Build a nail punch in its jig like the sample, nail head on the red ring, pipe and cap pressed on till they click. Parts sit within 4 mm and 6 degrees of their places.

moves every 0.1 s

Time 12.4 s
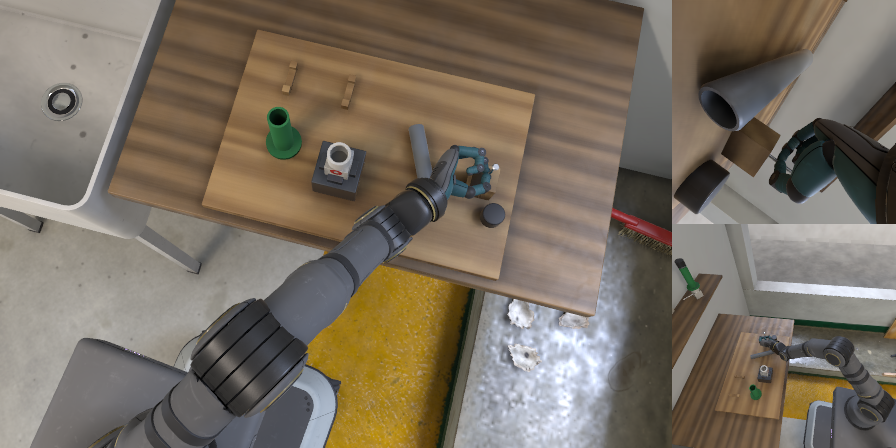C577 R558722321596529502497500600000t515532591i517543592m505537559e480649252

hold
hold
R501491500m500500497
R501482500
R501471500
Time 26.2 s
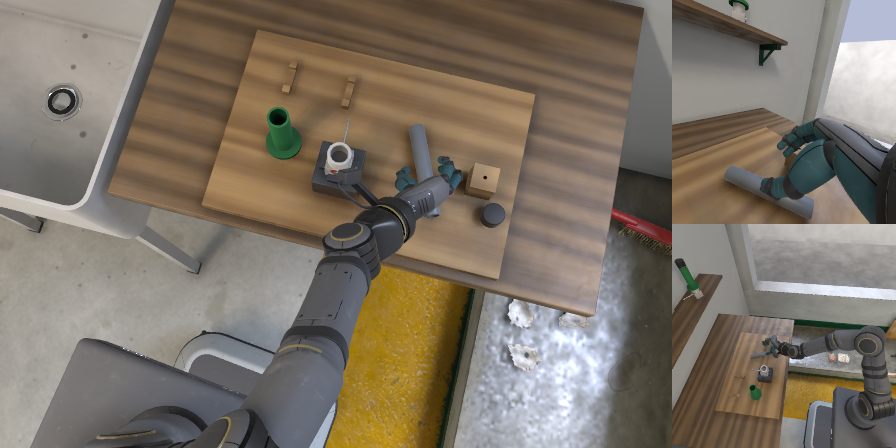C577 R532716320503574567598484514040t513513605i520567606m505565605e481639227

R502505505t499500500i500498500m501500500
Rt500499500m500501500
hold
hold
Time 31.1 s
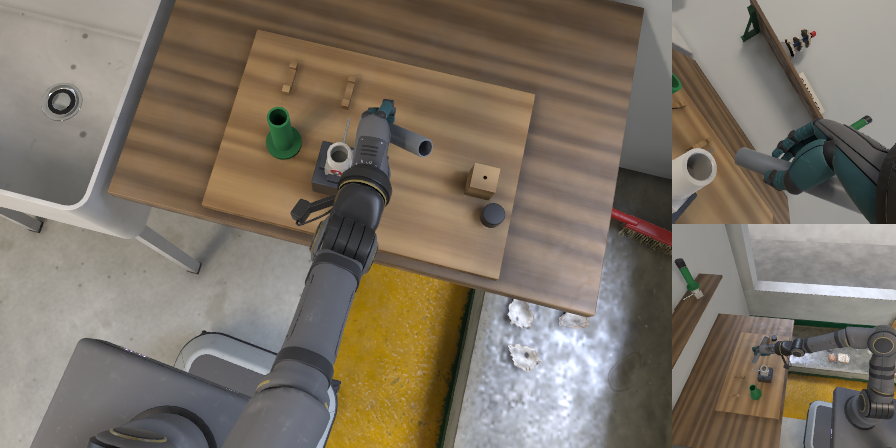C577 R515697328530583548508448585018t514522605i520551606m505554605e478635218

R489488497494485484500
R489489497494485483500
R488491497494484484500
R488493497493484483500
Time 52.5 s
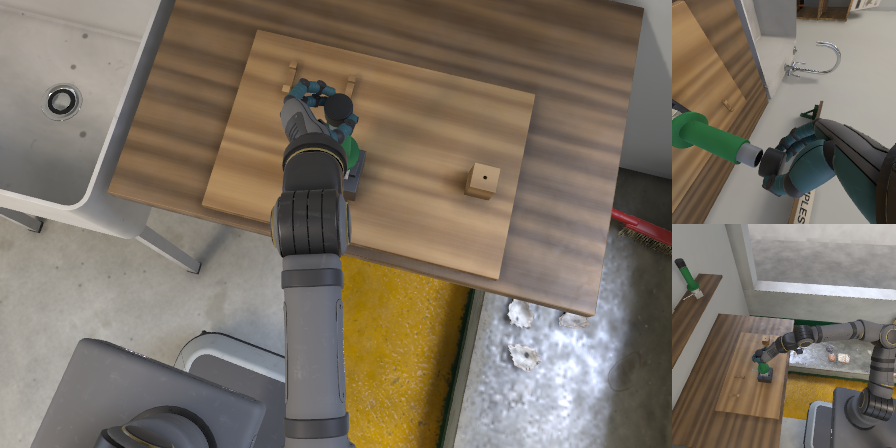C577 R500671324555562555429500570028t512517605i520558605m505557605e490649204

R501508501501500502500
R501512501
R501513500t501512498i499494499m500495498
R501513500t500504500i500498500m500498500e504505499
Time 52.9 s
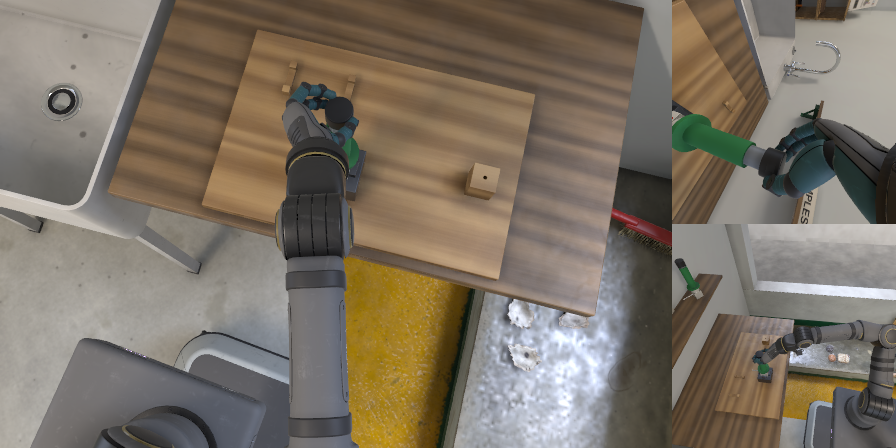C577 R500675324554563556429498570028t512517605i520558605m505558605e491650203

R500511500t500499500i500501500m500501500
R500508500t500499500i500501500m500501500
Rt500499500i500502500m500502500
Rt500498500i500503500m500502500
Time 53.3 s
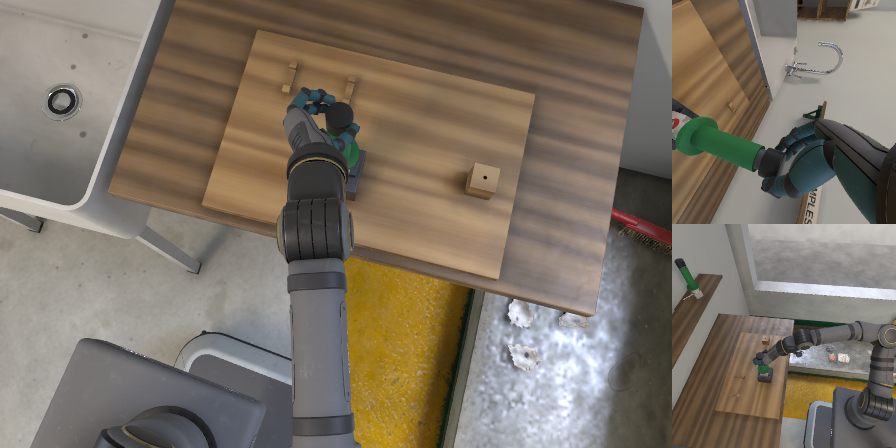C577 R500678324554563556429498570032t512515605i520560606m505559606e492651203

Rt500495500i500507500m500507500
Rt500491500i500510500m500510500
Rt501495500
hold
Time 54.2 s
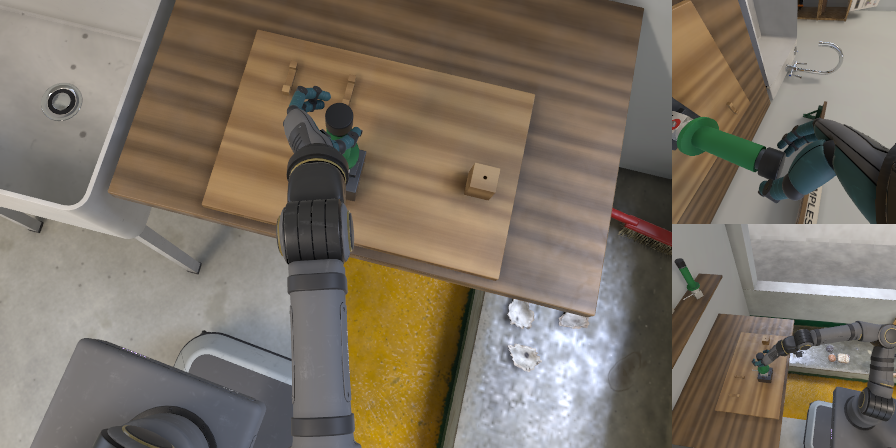C577 R500678324554563556429498570044t513511605i520568606m505566606e492651203

Rt500504500i500495500m500494500
Rt500504500i500494500m500494500
Ri500494500m500494500
Rt500504500i500493500m500494500
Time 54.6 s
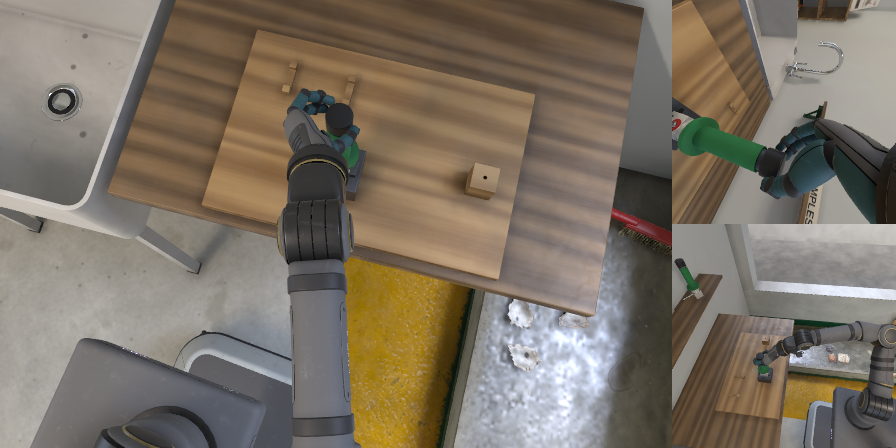C577 R500678324554563556429498570033t513514605i520561606m505559606e492651203

Rt500505500i500493500m500494500
Rt500500499i500493499m500499499
Rt500502499i500498499m500498499
Rt500508498i499497499m500496498
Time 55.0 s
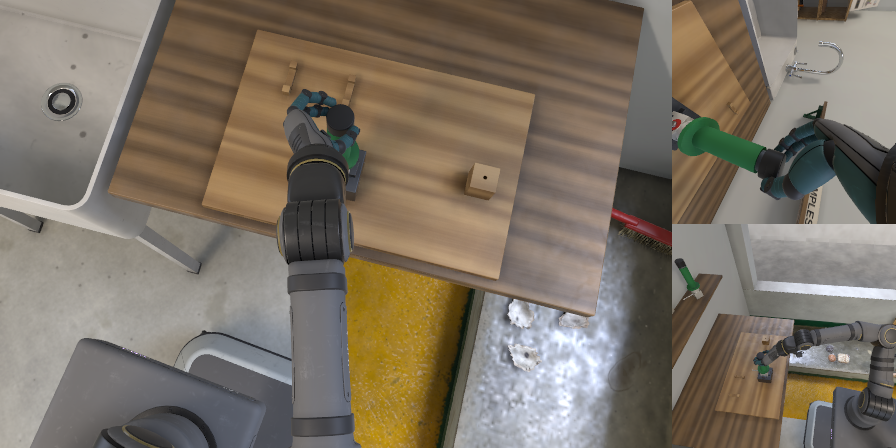C577 R500678324554563556429498570031t513514604i520557605m505557605e492651203

Rt501515498i499496499m500494498
Rt501517497i499493499m500493498
Ri499492498
Rt501514497m500492497
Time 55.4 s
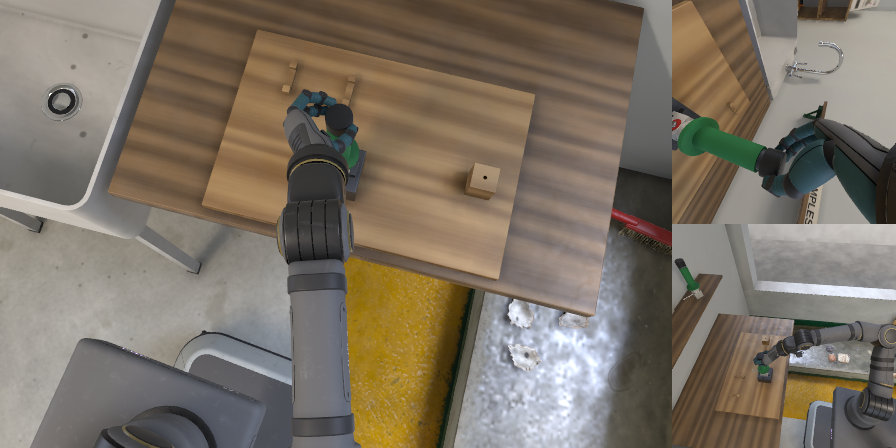C577 R500678324554563556429498570028t513516604i520558606m505557605e492651203

R501499500
R501494500
R500487500
R500481500
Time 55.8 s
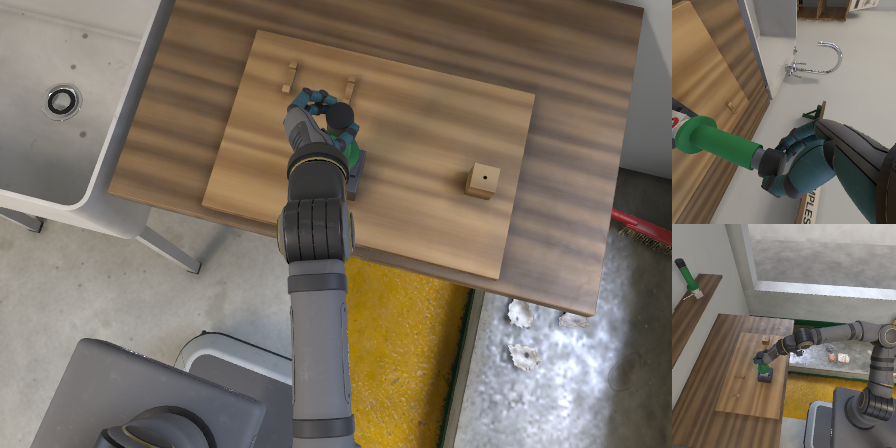C577 R501676324554563556429498570028t513516604i520557605m505556605e492651203

R499479501
R495480501500499500500
R488484501500497500500
R473492502500494500500
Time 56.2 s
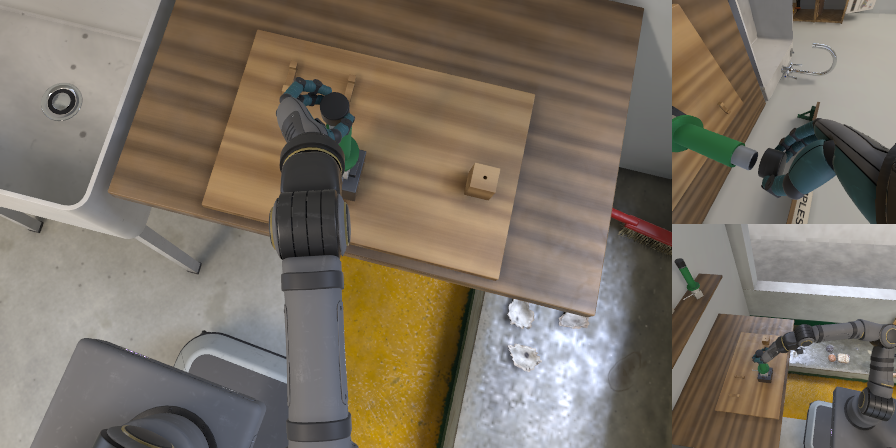C577 R498670324553563557428498569028t513516604i520557605m505556605e491650203

R462504504500492500500
R462525507500489500500
R469545510500487500500
R481560512500486500500
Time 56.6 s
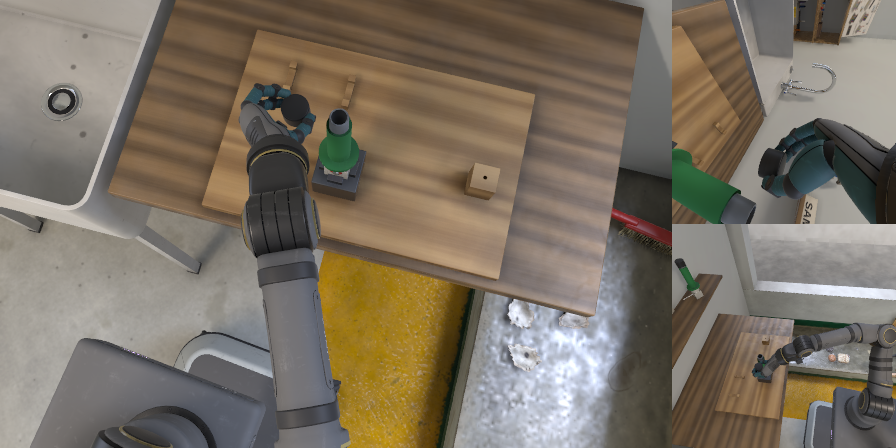C577 R486679327546563563420499559028t513516604i520557605m505556605e492651205

R488566513500485500500
R492568513500486500500
R493568513499487501500
R493568513499488501500
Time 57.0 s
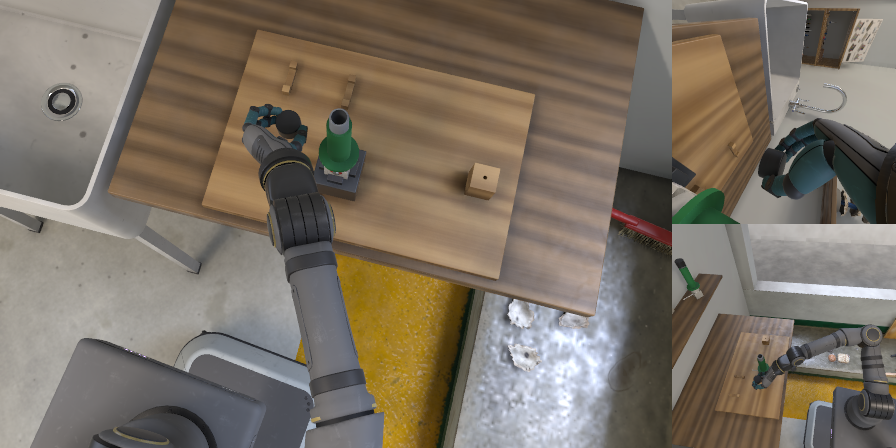C577 R483702331534563570411498546028t513516604i520557605m505556605e500663210

R494567513499488500500
R494564512500489500500
R495558511500490500500
R496546508500493500500
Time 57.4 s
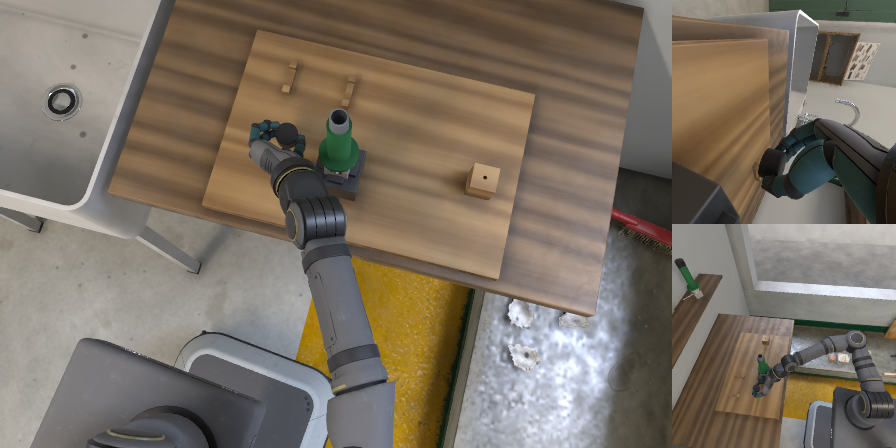C577 R480723336525563573406498534028t513516604i520557605m505556605e505680217

R498535504e502527508
R499524501e501518502
R500517500t501511498i500495499m500495498e501512501
R500509500t500504500i500498500m500498500e500506500
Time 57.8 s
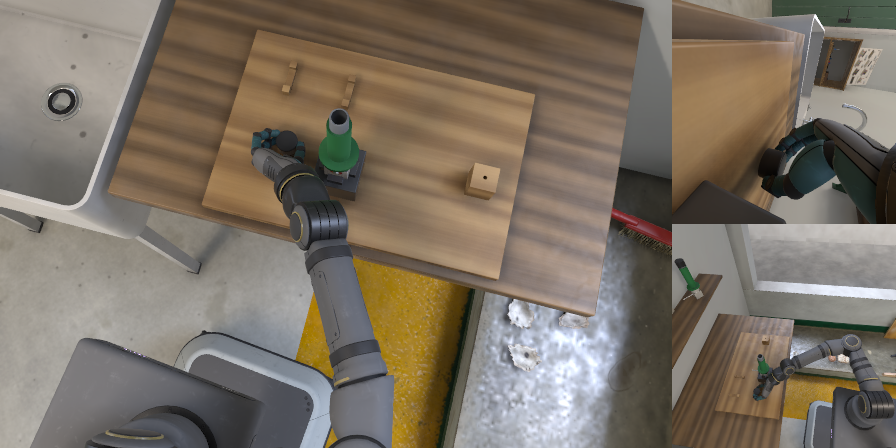C577 R480732336524563574405498532028t513516604i520557605m505556605e506688219

Rt500499500i500501500m500501500e500501500
Rt500499500i500501500m500501500
Rt500498500i500502500m500502500
Rt500498500i500503500m500502500
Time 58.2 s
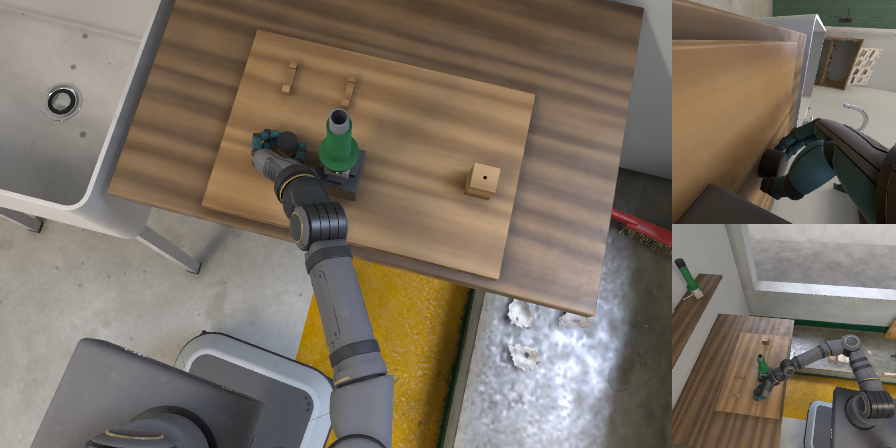C577 R480733336524563574405499532033t513513605i520559606m505559605e506688219

Rt500495500i500507500m500507500
Rt500492500i500511500m500511500
Rt500495500m500510500
Rt500498500
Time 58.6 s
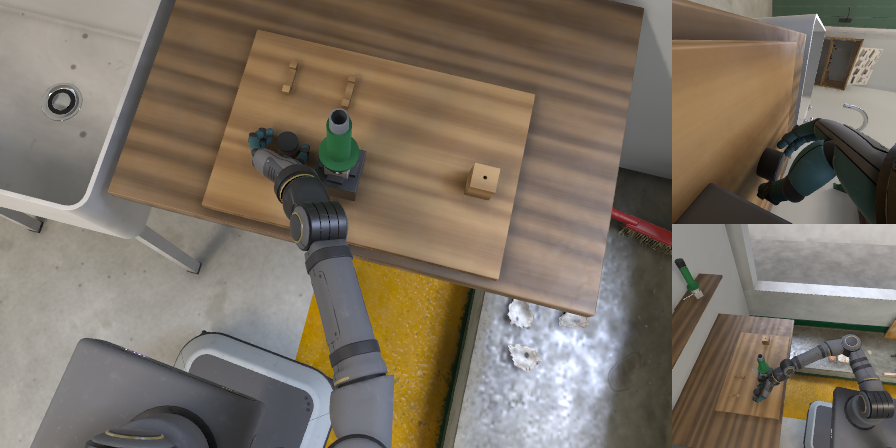C577 R480732336524563574405499532049t513507605i520569606m505569605e506688219

Rt500501500
hold
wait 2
R500490500
R500478500
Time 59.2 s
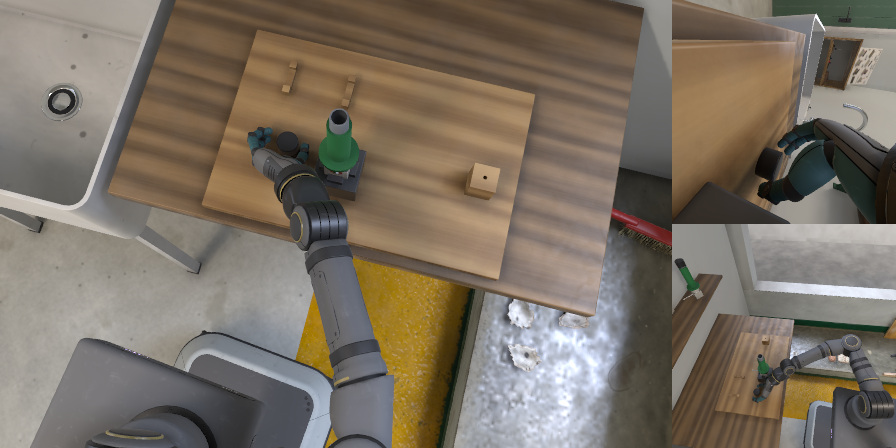C577 R480731336524563574405498532049t513508605i520570606m505570605e506688219

R498462496500502500500t500505500i499498500m500498500
R497451491501505499500t500501500i500499500m500499500
R495442486502508499500
R495440482502510499500
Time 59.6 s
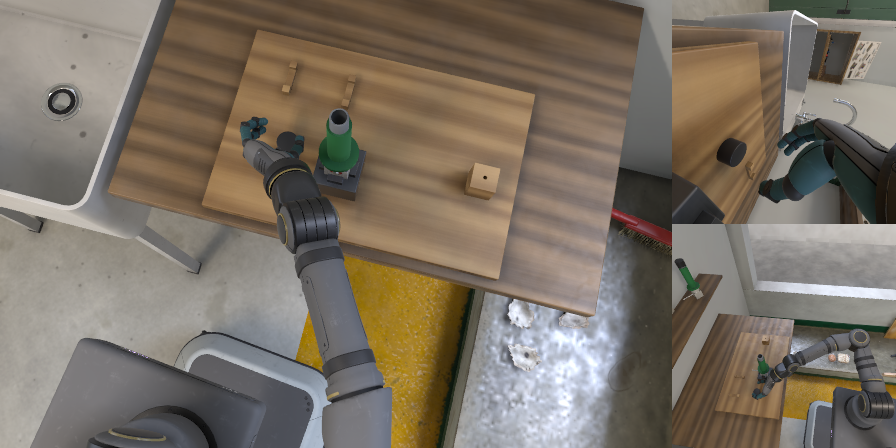C577 R479714333529562573407499538046t513510605i520569606m505569605e505676215

R500445474502512499500
R508452466502514498500
R519458462503515498500
R528460464503515498500
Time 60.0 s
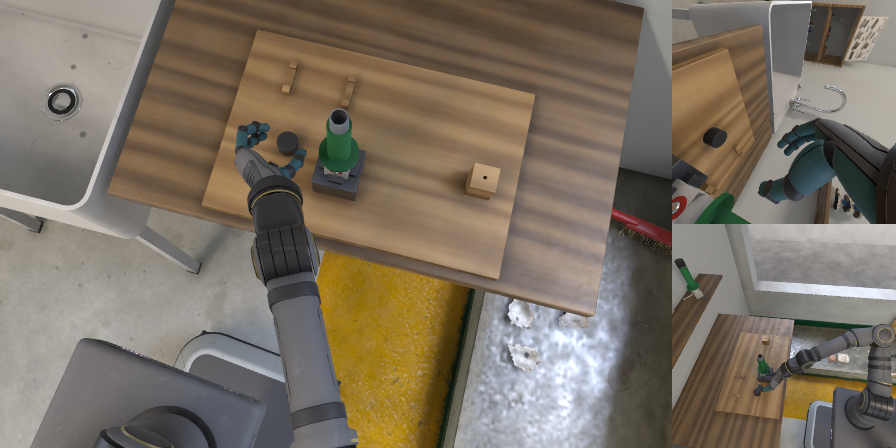C577 R483697322542559569415500552047t513510605i520569606m505569605e496657202

R532461474502514498500
R532462484502512498500
R526475497501508498500
R521489505
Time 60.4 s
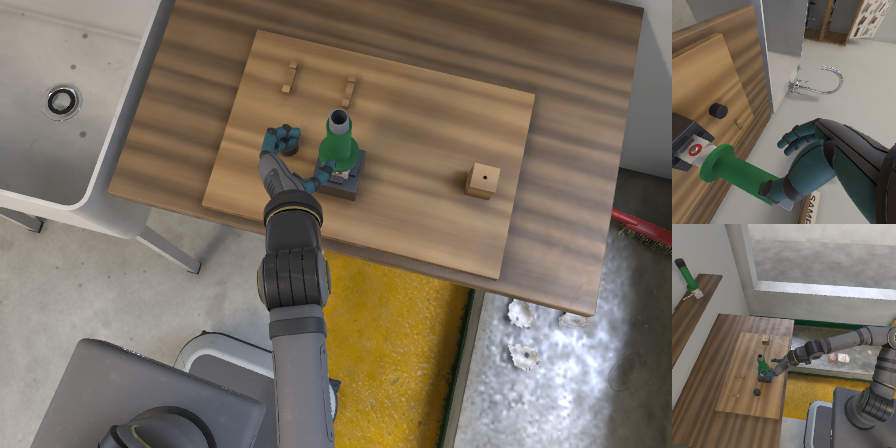C577 R493686316552557564422500563047t513510605i520569606m505569605e490654193

R512500507
hold
hold
hold
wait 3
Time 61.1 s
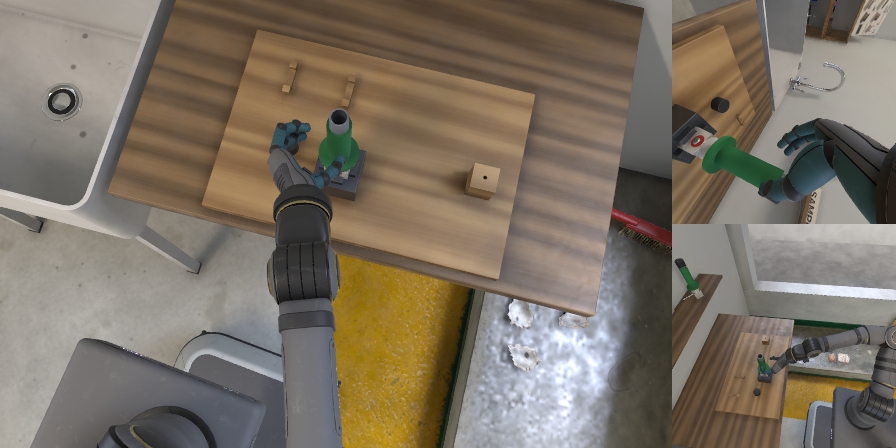C577 R495686317552557564423501563047t513510605i520569606m505569605e491654194

R505504506500501501500
R509508510t500502500i500498500m500497500
R512511514t500505500i500496500m500495500
R511511514i500495500m500495500
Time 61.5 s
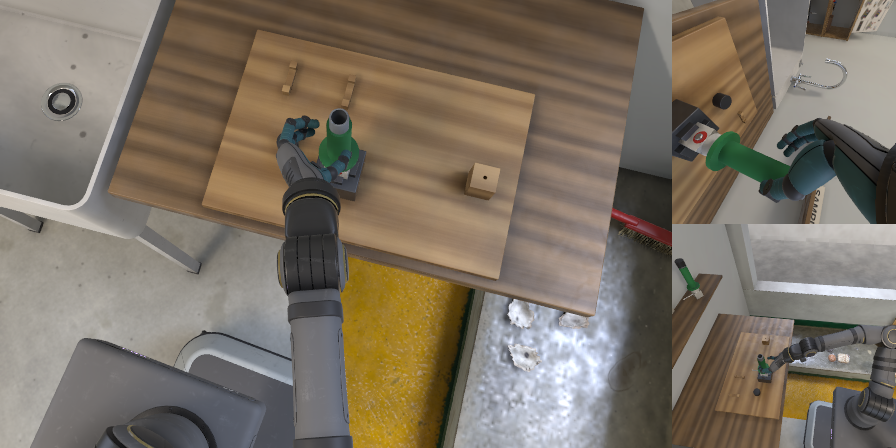C577 R498689320552557563423500564042t513512605i520567606m505566606e492654197

R510510513t500504500i500495500m500495500
R508509511t500504500i500494500m500495500
R506506507t500504500i500494500m500495500
Rt500504500i500494500m500495500
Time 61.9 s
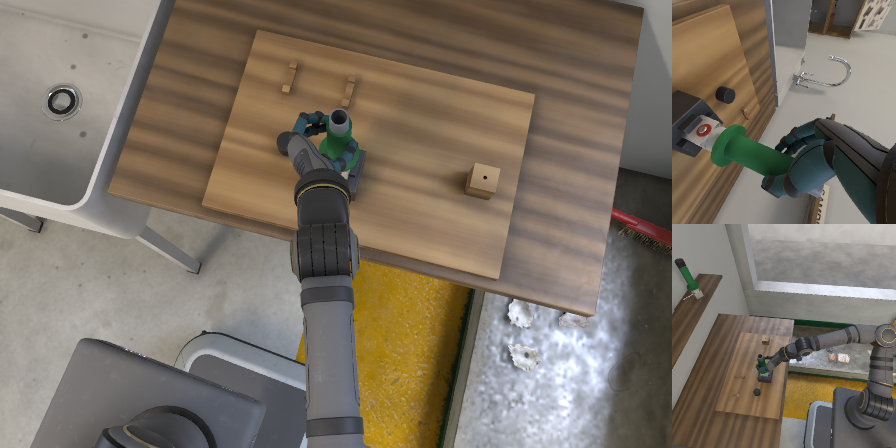C577 R500692324552557563423500564031t513516605i520560606m505560606e494656201

Rt500505500i500493500m500494500
Rt499500500i500495500m500494500
Rt500504499i499497499m500499499
Rt500510498i499496498m500498498
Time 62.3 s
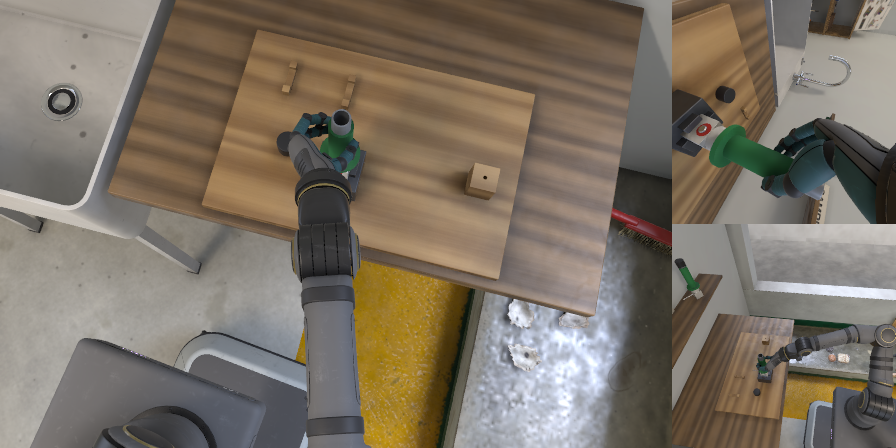C577 R501692324552557563423500564029t513516605i520557606m505557606e494656201

Rt501517496i499495498m500496497
Ri499493498
Ri499492498m500494498
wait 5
R500499501
hold
hold
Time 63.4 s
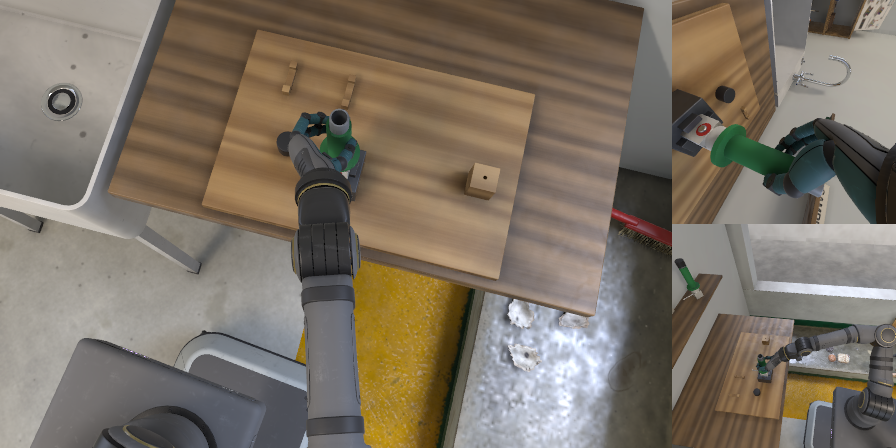C577 R501692324552557563423500564027t513518604i520558605m506558605e494656201

R500492500
R500483500
R501471500e501502498
R501463501
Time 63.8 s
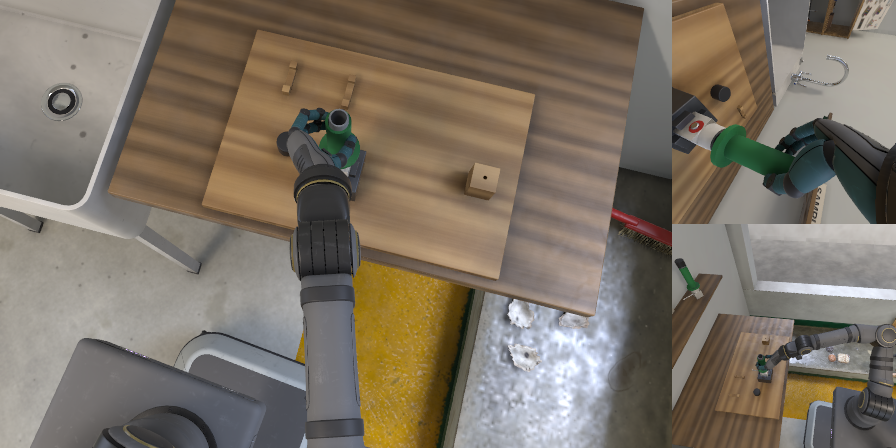C577 R500687324552557563423500564027t513518604i520558605m506558605e494656201

R501457501
R500455501
R500455500
R500455500
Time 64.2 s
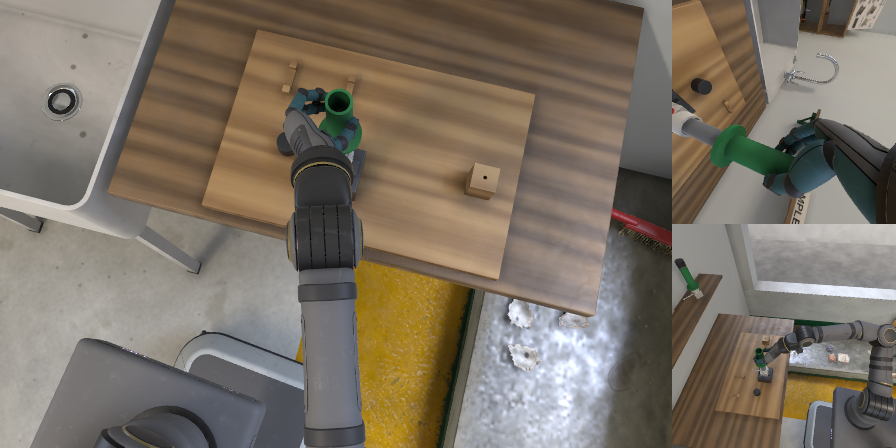C577 R501672324552557563423500564027t513518604i520558605m506558605e494655202

R500455500
R500455501
R502454499501501500500
R506457496501502500500
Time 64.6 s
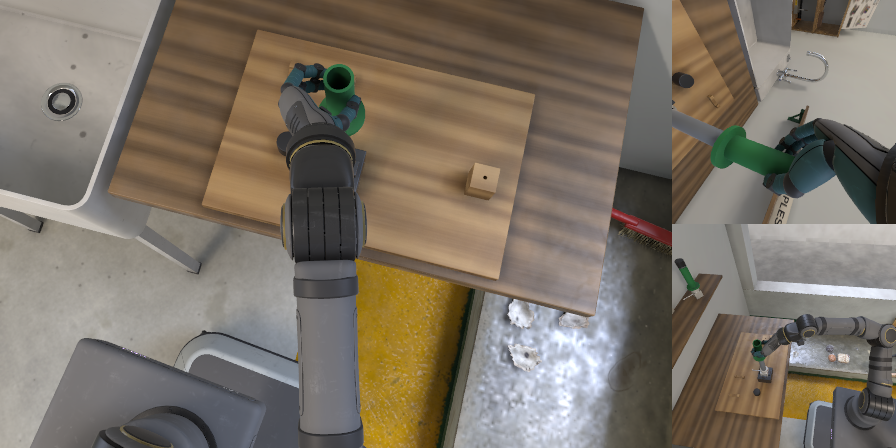C577 R501657323552557563423500564027t513518604i520558605m506558605e493652204

R517475489501503500500
R528497483
R538523478500502500500
R540538477
